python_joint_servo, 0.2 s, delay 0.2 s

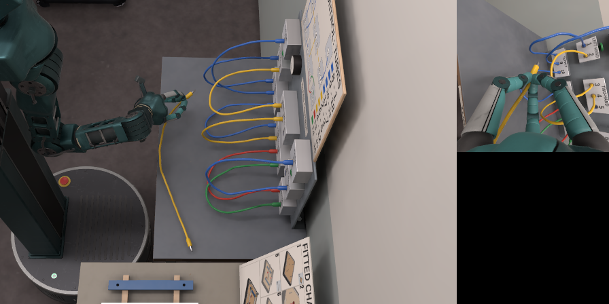R joints 3 -13 131 53 -104 20, 400 155 941, 72 55 -43, 70 -56 45, 0, tips 0 -9 152, 2 1 151, -8 4 152. Torso joints 686. Base. Camera 426 -769 2428, 7 45 -89, 100 -3 6
arm.servo_j([0.050, -0.229, 2.288, 0.934, -1.807, 0.347])
arm.gripper.move(0.000)
arm.move_thumb(0.000, -0.009, 0.152)
arm.move_index(0.002, 0.001, 0.151)
arm.move_middle(-0.008, 0.004, 0.152)
torso.move(0.686)
base.move(0.000, 0.000, 0.000)

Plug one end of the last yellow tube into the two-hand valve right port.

arm.servo_j([0.263, -0.026, 2.376, 1.122, -1.905, 0.688])
arm.gripper.move(0.047)
arm.move_thumb(0.000, 0.023, 0.129)
arm.move_index(-0.033, -0.019, 0.113)
arm.move_middle(0.031, -0.018, 0.114)
